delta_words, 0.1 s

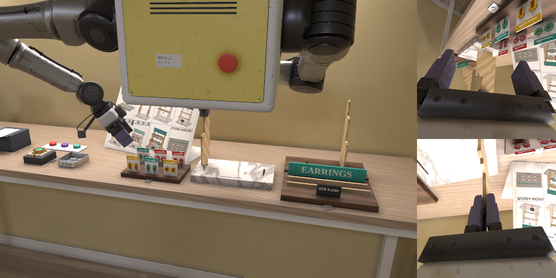R -12 295 1148, 4 99 16, -97 0 22, 6. L -263 352 1057, 56 82 14, -23 0 97, 94. Base. Camera 508, 0 32 95, 100 0 0

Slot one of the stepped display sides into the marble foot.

R down 2 close 6 L right 0
